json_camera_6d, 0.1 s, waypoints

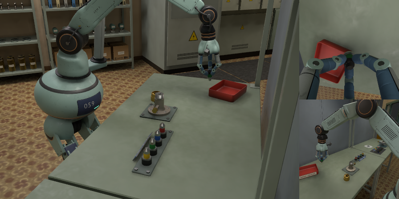R 270 -124 1272, 12 91 40, -70 -21 69, 14, tips 0 -14 146, 13 7 146, -14 8 146. Base. Camera 546, 0 -91 -41
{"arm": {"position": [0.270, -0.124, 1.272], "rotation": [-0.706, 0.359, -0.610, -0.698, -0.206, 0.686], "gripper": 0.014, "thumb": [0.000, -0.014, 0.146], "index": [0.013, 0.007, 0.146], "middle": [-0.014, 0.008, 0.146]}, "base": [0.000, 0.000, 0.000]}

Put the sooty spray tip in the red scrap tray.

{"arm": {"position": [0.334, -0.130, 1.309], "rotation": [-0.708, 0.341, -0.618, -0.701, -0.230, 0.675], "gripper": 0.000, "thumb": [0.000, -0.003, 0.140], "index": [-0.001, 0.000, 0.137], "middle": [0.001, -0.001, 0.137]}, "base": [0.000, 0.000, 0.000]}
